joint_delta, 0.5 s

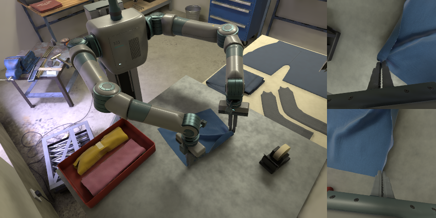R joints 93 8 -105 52 -80 78 -52, 787 -69 26, 5 1 -100, 100 7 5, 2. L joints 94 28 -103 74 -92 75 -8, 771 214 34, 16 3 -99, -80 -58 -15, 5. Torso joints 655. Base. Camera 1130 -391 887, -58 35 -73, 56 83 -5

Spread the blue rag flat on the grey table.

R501500498504495494509514 L499500500494497497473517 B500500500
